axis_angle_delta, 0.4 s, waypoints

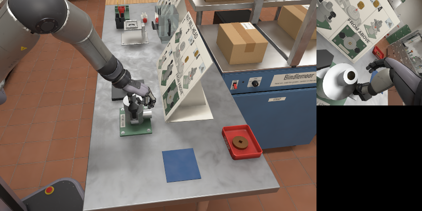R 483 -213 925, 0 0 -100, 78 -62 0, 45, tips 17 10 104, 20 68 105, 5 69 105, -8 34 55. Base. Camera 170 -750 1491, 43 60 -68, 81 -59 -1

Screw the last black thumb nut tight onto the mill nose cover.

position: 0.5 -2.6 -0.1; rotation: -0.83 -0.52 -0.19 0.2; gripper: 3.6; thumb: -0.5 0.8 0.0; index: 0.0 0.0 0.0; middle: 0.0 0.0 0.0; ring: 0.0 0.0 -0.1
base: 0.0 0.0 0.0
